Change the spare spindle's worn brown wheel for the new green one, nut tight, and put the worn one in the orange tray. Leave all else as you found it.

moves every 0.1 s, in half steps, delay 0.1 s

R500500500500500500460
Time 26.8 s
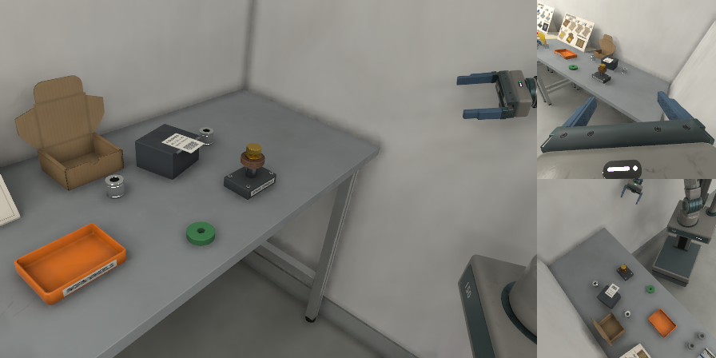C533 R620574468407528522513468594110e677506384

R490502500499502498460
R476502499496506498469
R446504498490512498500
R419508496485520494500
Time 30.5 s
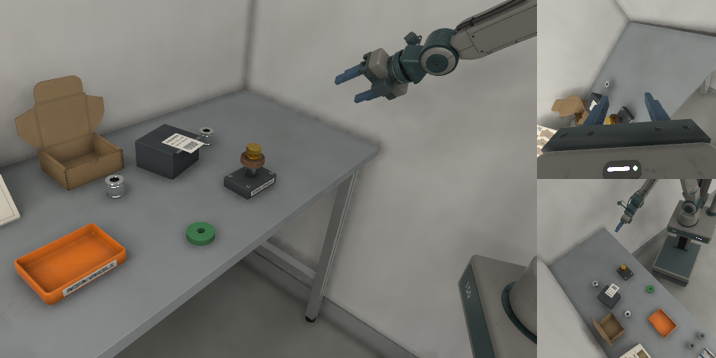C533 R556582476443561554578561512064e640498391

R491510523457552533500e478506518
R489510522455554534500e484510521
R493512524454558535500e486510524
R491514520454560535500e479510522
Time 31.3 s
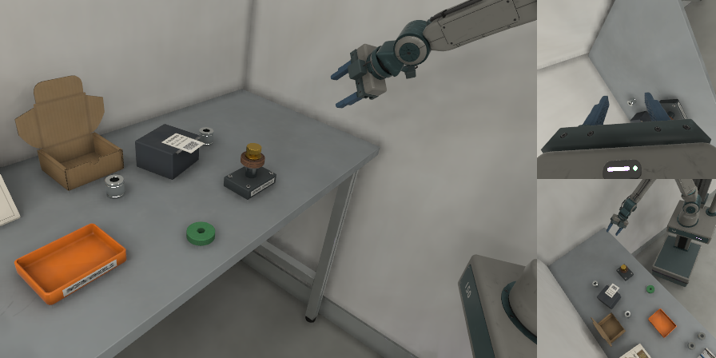C533 R551587485454571553515565425064e632502400

R481520508454568535500e471514518
R481522505454570535500e470514520
R478522502454572532500e467514517
R475522498454574530500e464514516
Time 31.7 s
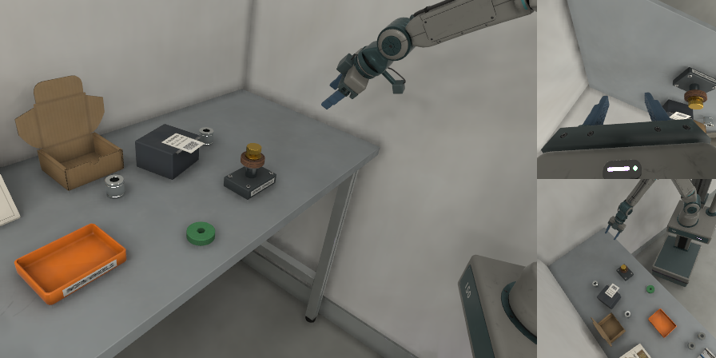C533 R548591487460578548462534414064e626504404

R473522496456574528500e463516515
R472522494459574529500e460514512
R471522490460574527500e459516510
R469520487461574525500e461516509
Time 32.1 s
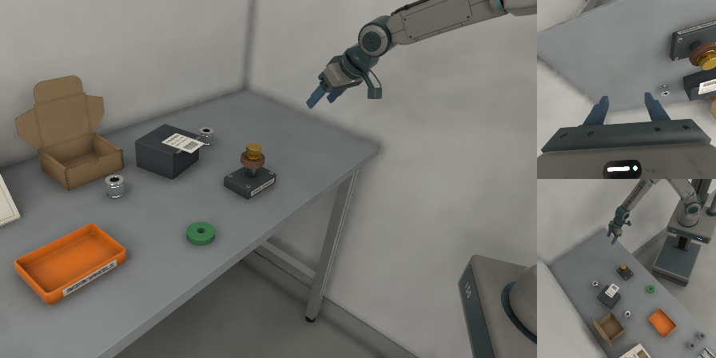C533 R543596486466585541419497441064e619508407

R469518484461574522500e459516507
R468518483462574520500e460516505
R466518481466574518500e458516503
R467516478467572517500e459516500
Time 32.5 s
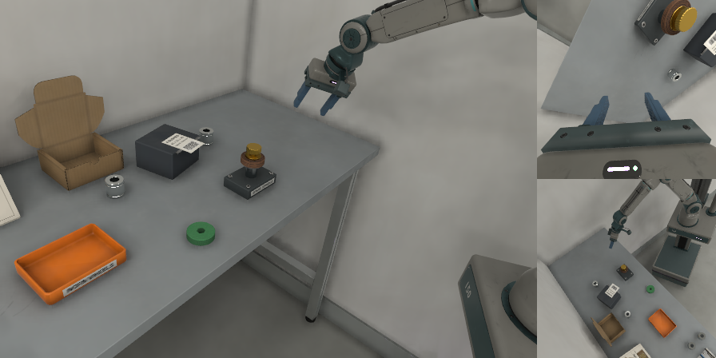C533 R536599483472590533404473493064e610511409

R464512475470570514500e459514497
R464512472472568513500
R464510472473568512500
R466512474475566510500
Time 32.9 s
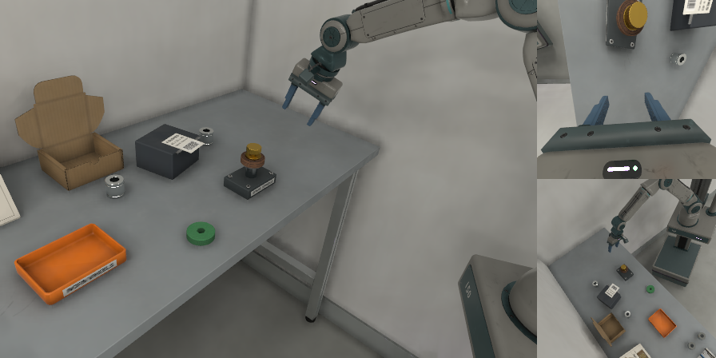C533 R529602479477594525417467546064e602514408

R464508472476562509500
R465508470478560508500
R467506470479558507500
R467504470481554505500e474514493
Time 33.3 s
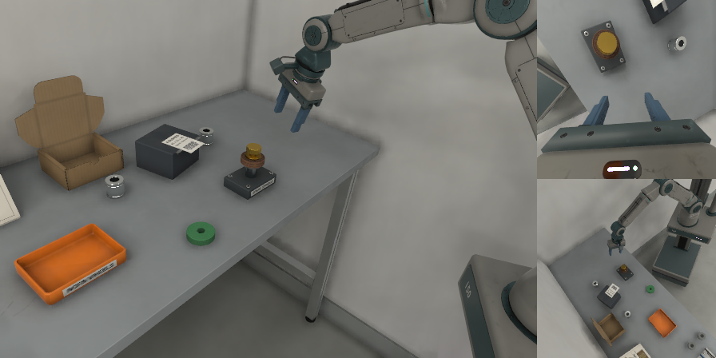C533 R522604473480596518449474582064e594517406

R470502470483550504500
R472504472484548503500
R472502472486544501500
R474502472488540502500
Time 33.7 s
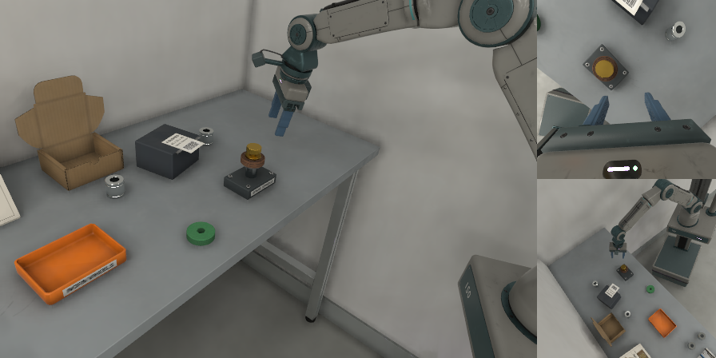C533 R516605467483598512483485597064e588520405

R476500473488538502500
R477500475490534500500
R479500478490530500500
R483500480492526499500
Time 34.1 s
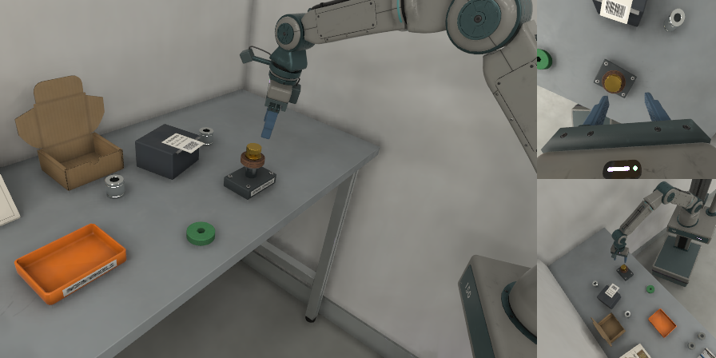C533 R510605461485599508510493599064e583522402

R486498483494522499500
R487500485494518499500
R490502488496516501500
R492500491497512500500
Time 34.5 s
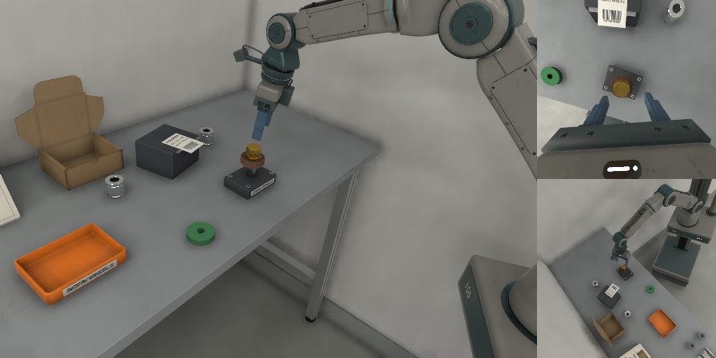C533 R507605458487599505526498597064e580523401

R494498492499508498500
hold
hold
hold
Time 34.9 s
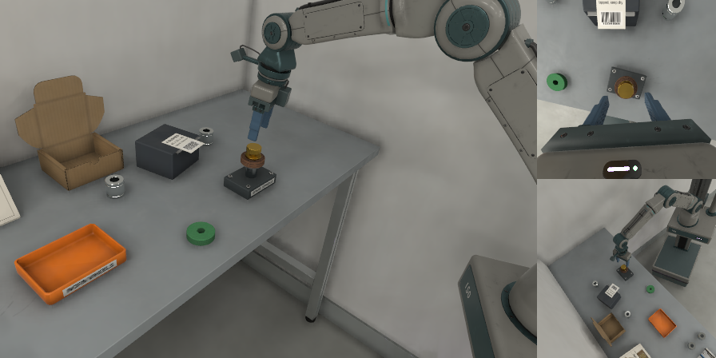C533 R506605456487599505532500595064e579523400

R500500500
hold
R500504500499500498488
R499514498498500494500
R496528501495500488500
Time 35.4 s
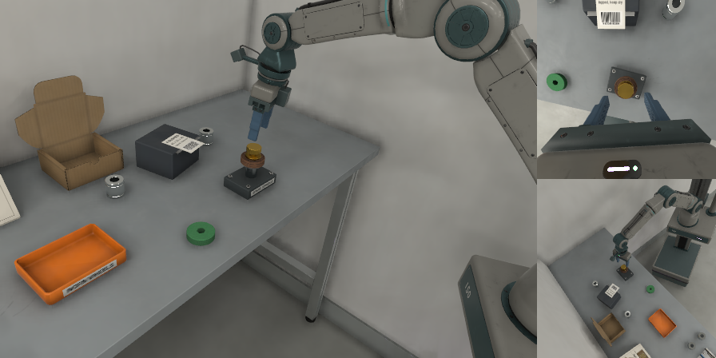C533 R506606456488599504532500595052e579524400

R493546501493500482500
R493554501493500482500
R496550498495500488500
R499534498
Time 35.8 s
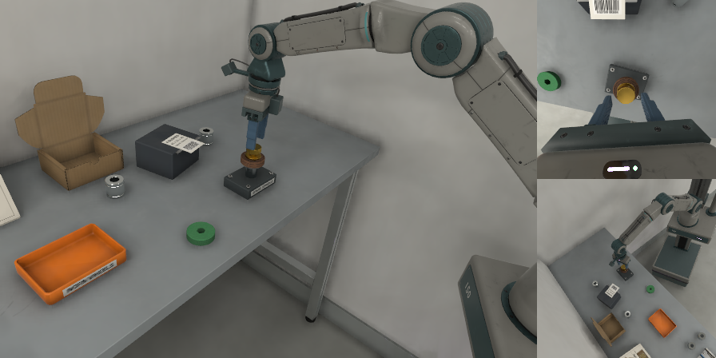C533 R505614456498600500532500595052e572532403

R500516500
hold
R500500500
R500500500500500500460
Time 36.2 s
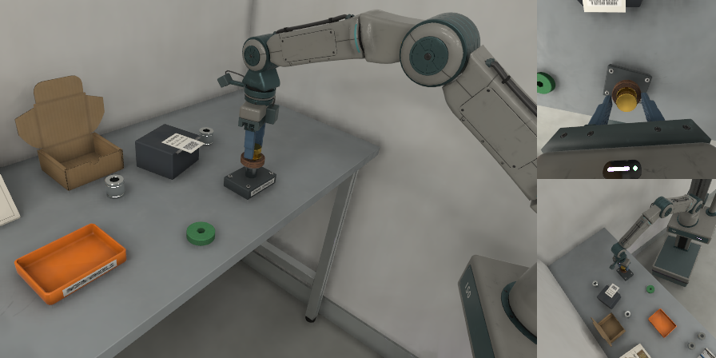C533 R505618456500600500532500595052e570535404

R500500500500500500460
R500500500500500500460
R500500500500500500490
R500500500500500500490
R500500500500500500490
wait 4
R500500500500456500500
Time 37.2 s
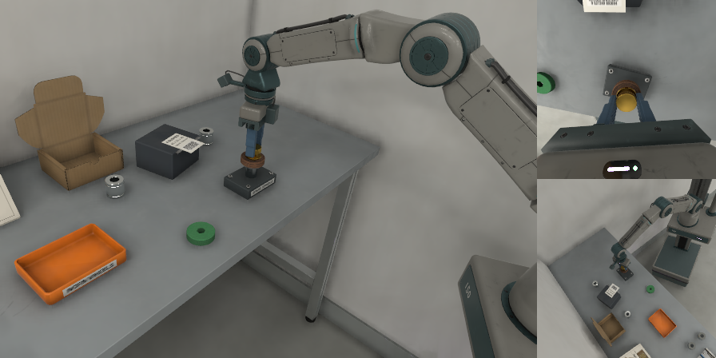C533 R505618456500600500532500595034e570535404

R500500500500412500500
R502500499500386500500
R502500499500384500500e519498523
R502498499500386500500
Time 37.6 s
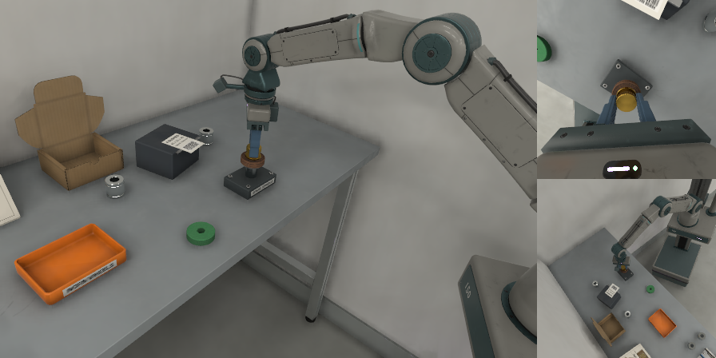C533 R505618456500600500484500599034e572535405

R502498499499386498500
R502498499499386498500
R502498499497386500500
R502498499497386500500
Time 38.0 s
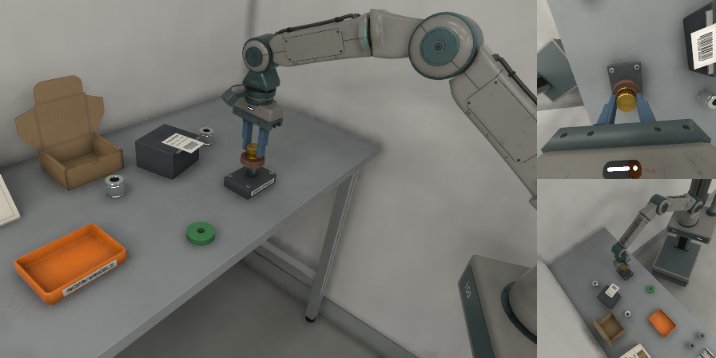C533 R505618456500600501418500557034e576535410

R502498499499386498500e516508526
R502498499499386498500
R500498500499386498500
R501498502499388498500
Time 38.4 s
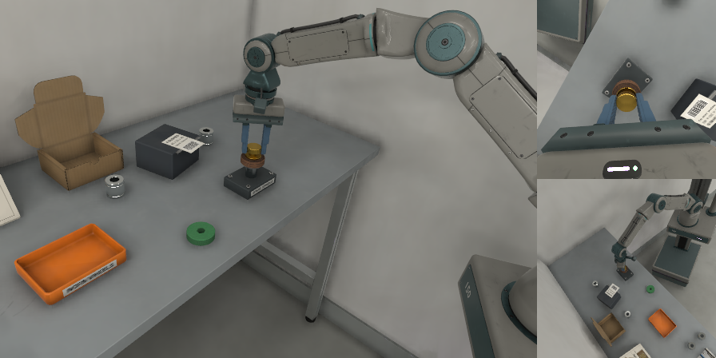C533 R505618456499600500402500480034e579536414

R501498502499388498500
R501498502499386498500
R501498502500386500500e515512521
R500498500500386500500
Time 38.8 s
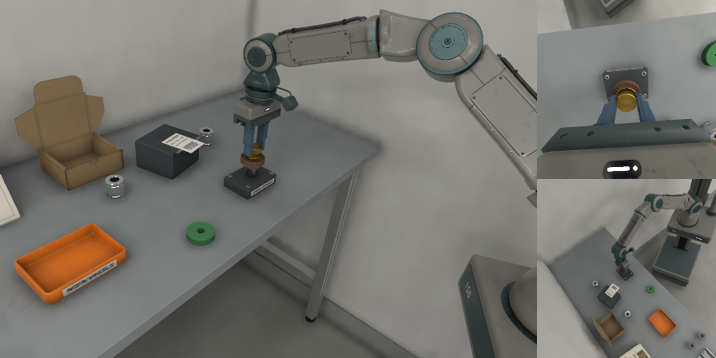C533 R505618456500600500437500422034e581538418

R500498500500386500500
R500498500499386498500
R500498500499386498500
R500498500497386500500e512518521
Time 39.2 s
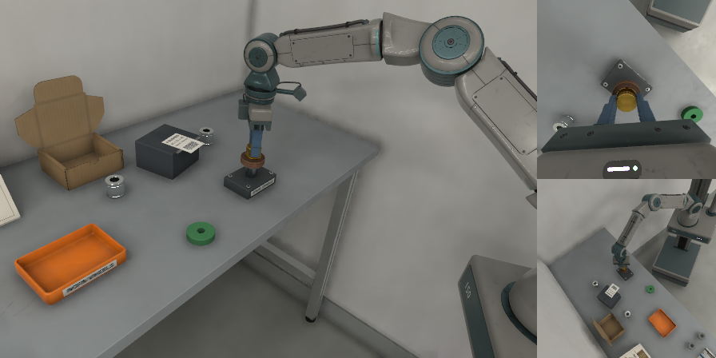C533 R505618456500600500522500403034e584540421

R500498500497386500500
R500498500497386500500
R500498500499388498500
R500498500499388498500
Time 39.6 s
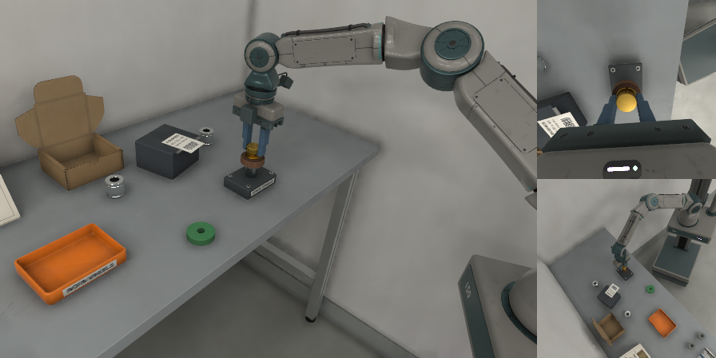C533 R505618456500600500586501448034e586543425

R500498500499386498500e506522516
R500498500499386498500
R500498500499386498500
R500498500499386498500
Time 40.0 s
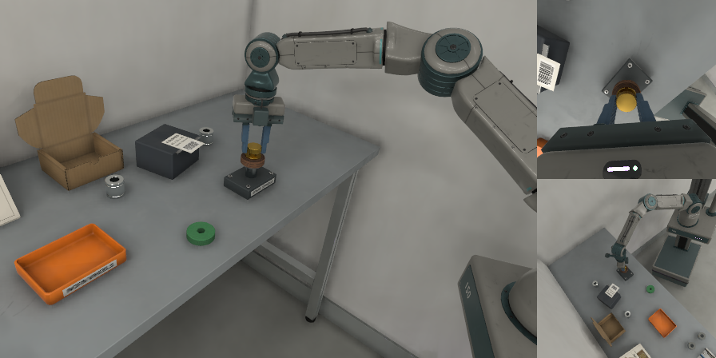C533 R505618456499600500597501525034e588547428

R500498500499392498500
R500498500500422500500e503514510
R500498500500454500500
R500498500500474500500
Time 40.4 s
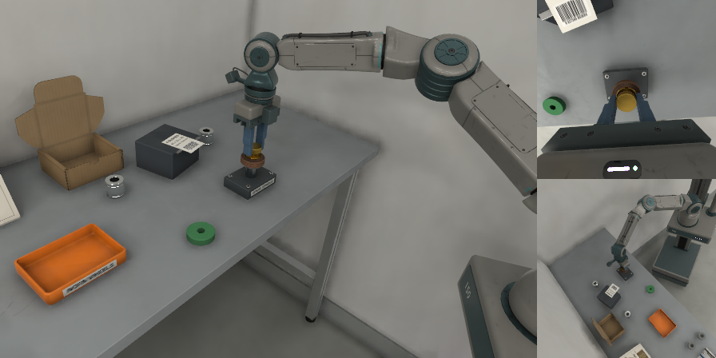C533 R505618456500600500557500582034e588550430

R500498500500478500500
R500498500500478500500
R500498500500478500500
R499500498500476500500e502518512
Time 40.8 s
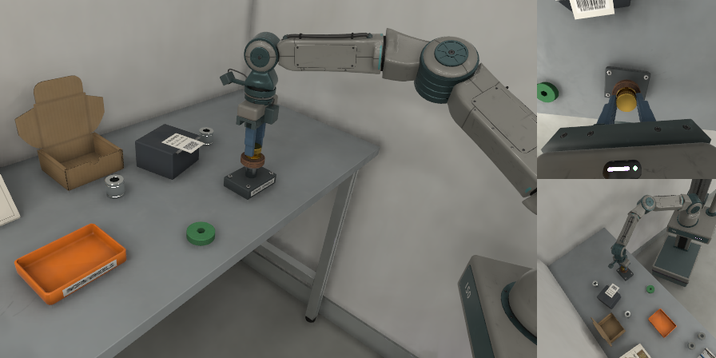C533 R505618456500600500541500591034e588551431

R499500496499476498500e510554528
R496502493499478498500e509594539
R497500497500484500500e505618537
R500500500e501590523
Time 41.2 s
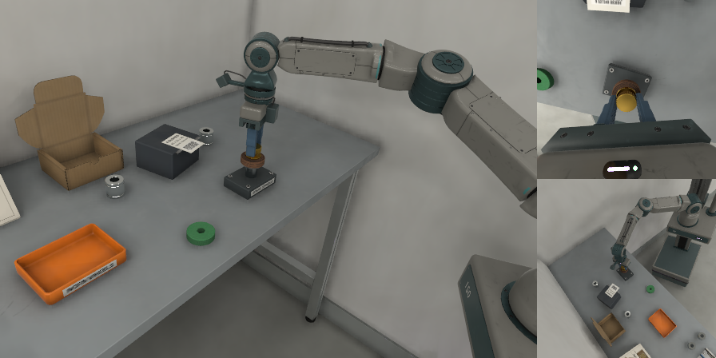C533 R505617456501600500526499597034e590560435

Re502542509
hold
R499500498498500501500
hold
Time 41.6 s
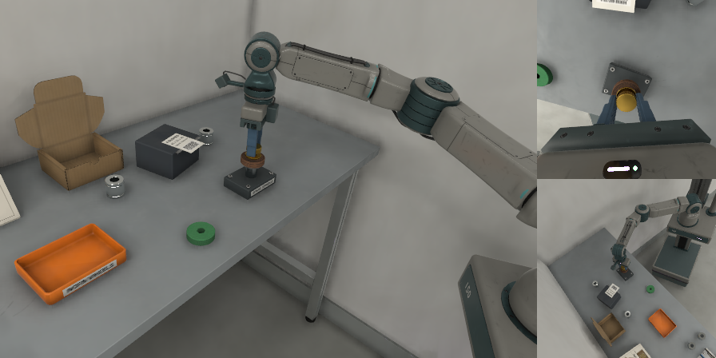C533 R505617456501600501523499597034e590571438

R499500498498500501511
hold
hold
hold
R501500502500504500500
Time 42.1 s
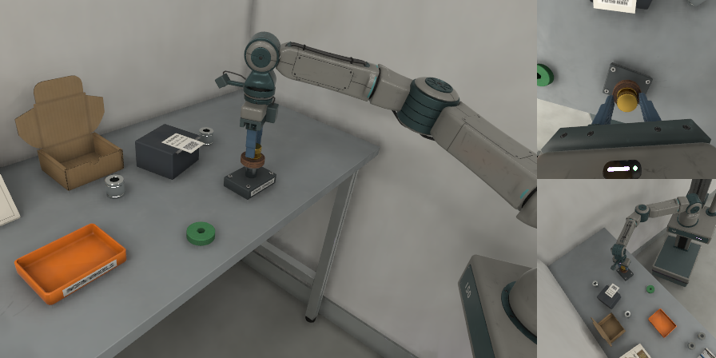C533 R505617456500600500523500597045e590571438

R500500500500540500500
R500500500500582500500e500498500
R500500500503608500500
R500500500502614499500e502498499
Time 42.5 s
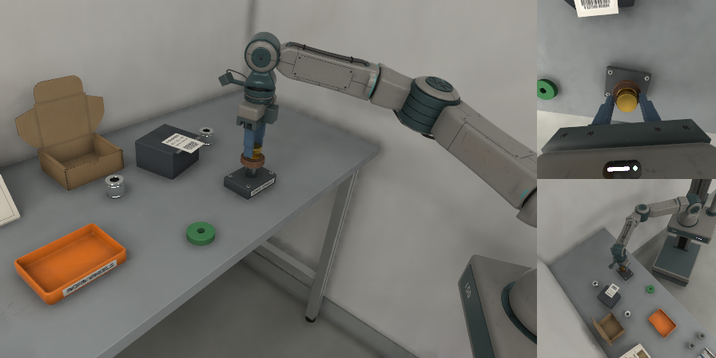C533 R505617456500600500548500588045e590571438

R502498499502614499500
R502500499500614500500e503498500
R500500500501614502500
R500500500501614502500e501498502
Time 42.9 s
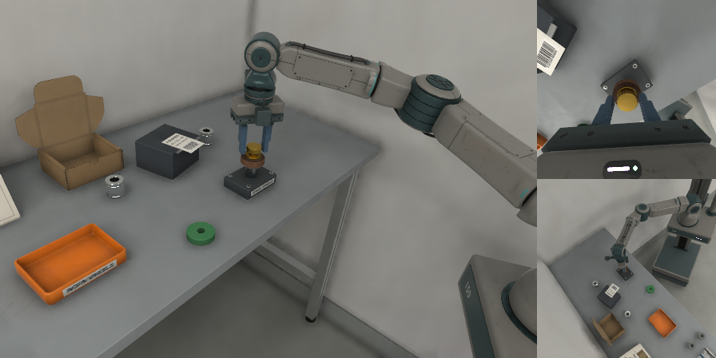C533 R505617456500600500596500526045e590570438

R500500500502614499500
R500500500500612500500e497498500
R500500500500612500500
R500500500500614500500e502496499
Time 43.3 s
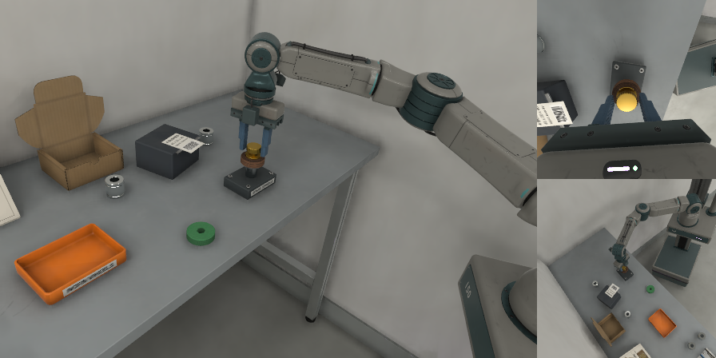C533 R505618456500600500586500449045e590569438

R500500500502614499500
R500500500502614499500e499496498
R500498500500614500500
R502500499500614500500e503498500
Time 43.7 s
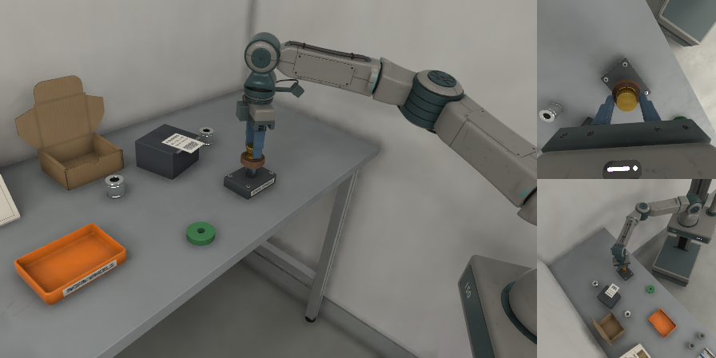C533 R505618456500600500533500406045e590568438

R500500500502614499500
R500500500502614499500e500496497
R500500500501614502500
R503500500501614502500e504494502
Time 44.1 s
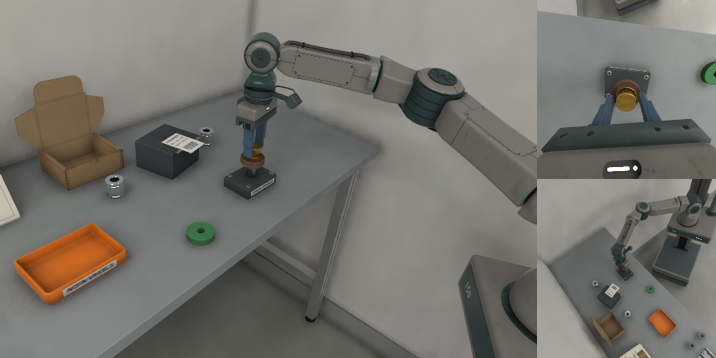C533 R505618456500600500446500416045e590566437

R501498502500614500500
R500500500500612500500e499492498
R499500498500612500500
R502500499502614499500e500492497
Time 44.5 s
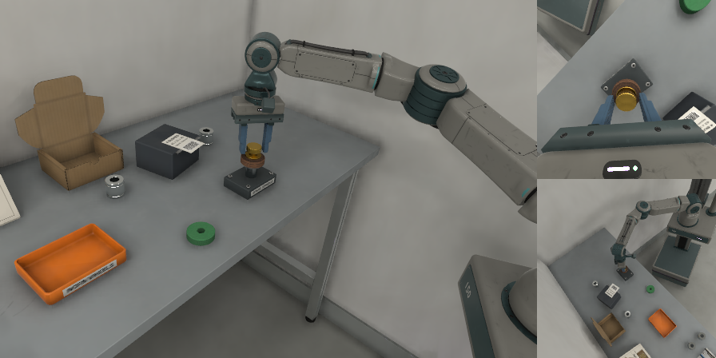C533 R505618456500600500402500479045e590565437

R500500500502614499500
R500500500501614502500e502490499
R500500500501614502500
R500500500500614500500e500492497
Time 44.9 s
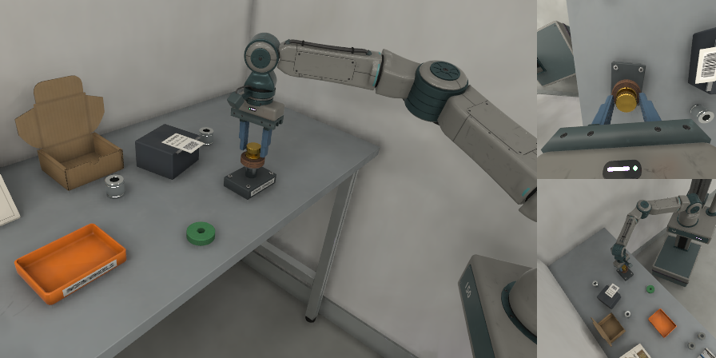C533 R505618456500600500417500556045e590562436

R500500500502614499500
R500500500502610499500e502492496
R500498500501582502500e501482494
R499502496500548500500e493458479
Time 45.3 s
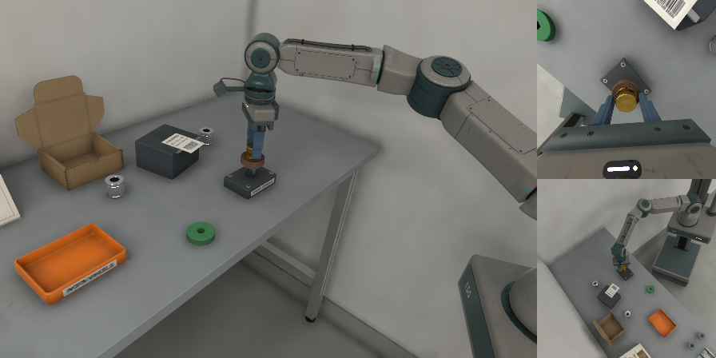C533 R505618456500600500482500598045e590560436

R500502497500528500500e481422458
R502498499500526500500e474412443
R503494503500526500500e471428443
R500496503500526500500e470450447
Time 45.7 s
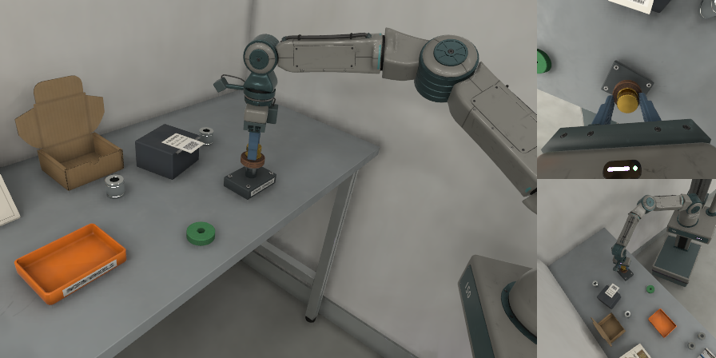C533 R505618456500600500510500599045e587548429

R498498501501526502500e470456447
R500500500501526502500e467464447
R501498502502524499500e469474453
R501498502502514499500
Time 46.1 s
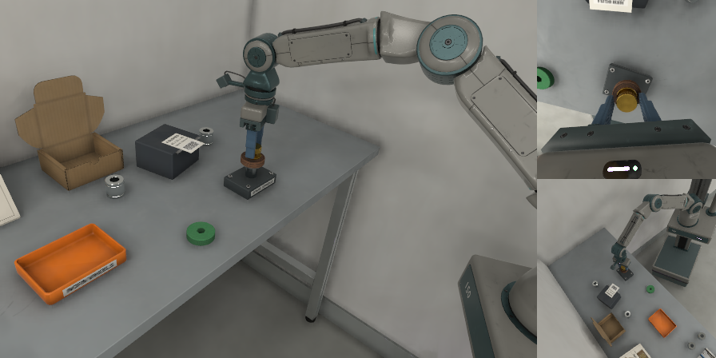C533 R505618456500600500528500596045e581538418

hold
hold
R500500500500500500460
R500500500500500500460
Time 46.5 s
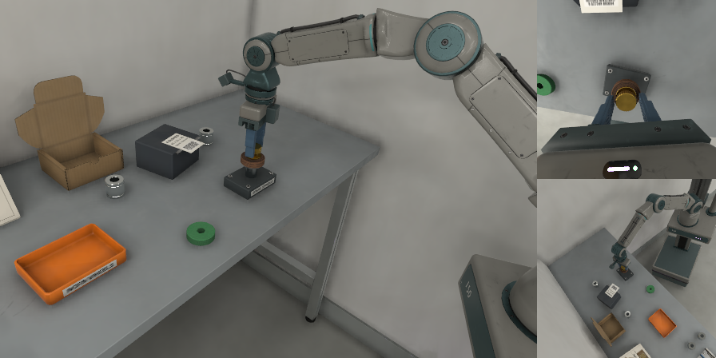C533 R505618456500600500535500594045e579537414

R500500500500500500460
R501500502500500500490
R500500500500490500490
R500500500498452501490
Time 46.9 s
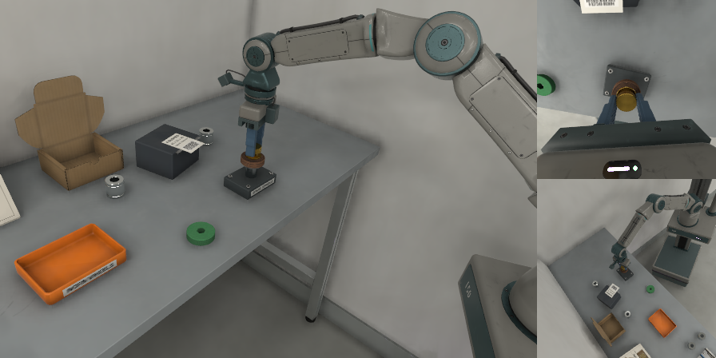C533 R505618456500600500535500594034e579537415

R500500500498412501500
R500500500497390500500
R500500500497386500500
R500500500497386500500
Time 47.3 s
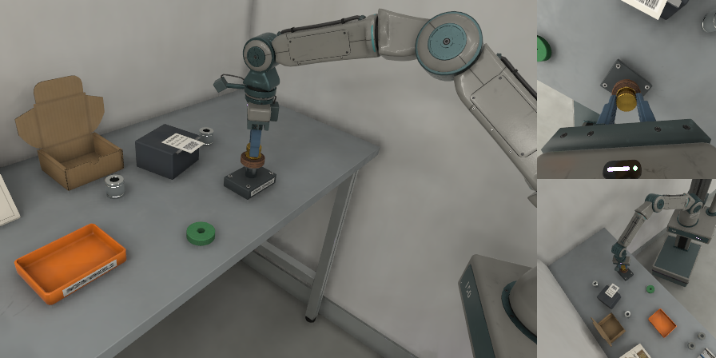C533 R505618456500600501484500599034e580537416

R501500502497386500500e515514521
R501498502497386500500
R501498502497386500500
R500498500499386498500e509518521
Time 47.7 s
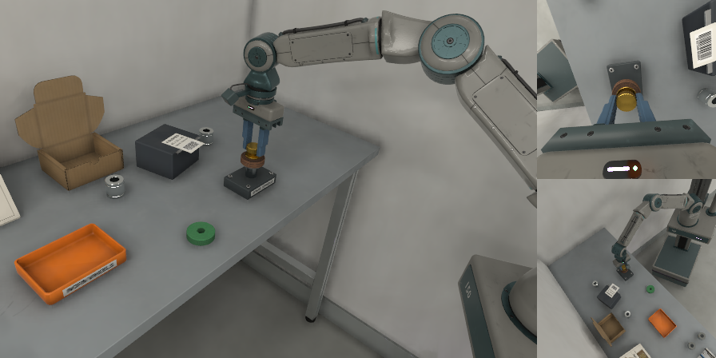C533 R505618456500600501418499557034e583539420

R500498500499388498500
R500498500499388498500
R500498500499386498500
R501498502499386498500e507518518
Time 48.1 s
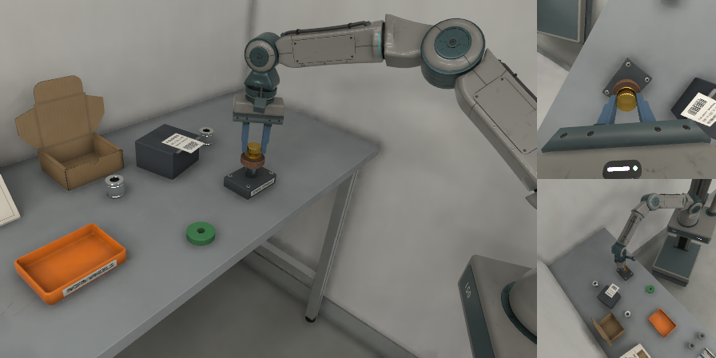C533 R505618456499600501402499482034e585542424

R501498502499386498500
R501498502499386498500
R500498500499386498500e504520515
R500498500499386498500
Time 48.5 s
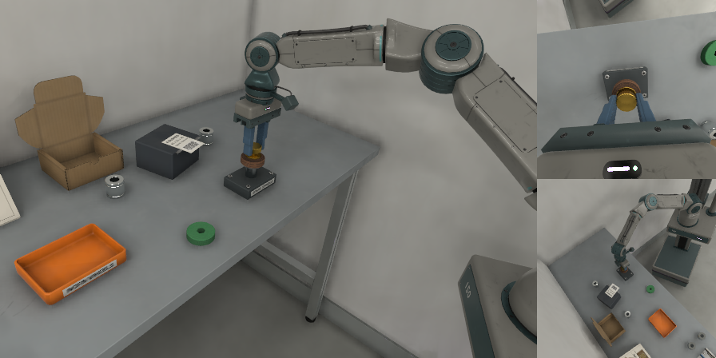C533 R505617456499600500445499416034e587545427

R500498500500386500500
R500496500500386500500e506518513
R500496500500386500500
R500496500500386500500
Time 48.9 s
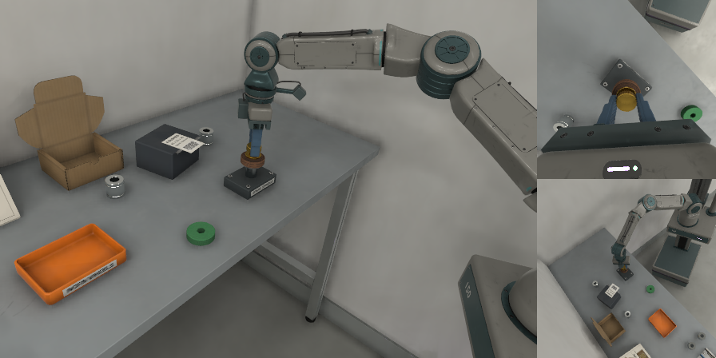C533 R505617456500600500522500402034e588549429

R500496500498386501500
R500496500498388501500e503518513
R500496500497388500500
R500496500497386500500
